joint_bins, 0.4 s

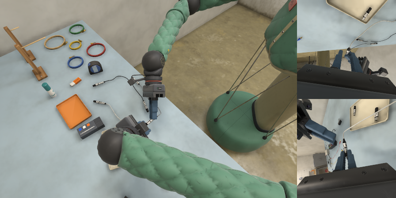R joints 73 -6 -82 78 -87 43 39, 667 511 919, -14 81 -57, 50 -44 -75, 9. L joints 104 77 -111 90 132 -86 51, 687 576 945, -17 -61 -77, 72 -62 32, 25. Torso joints 612. Camera 604 818 1527, 13 -53 -84, -98 -20 -3

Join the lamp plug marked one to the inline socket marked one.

145 129 106 143 95 131 157 0 131 118 123 111 115 100 141 58 128
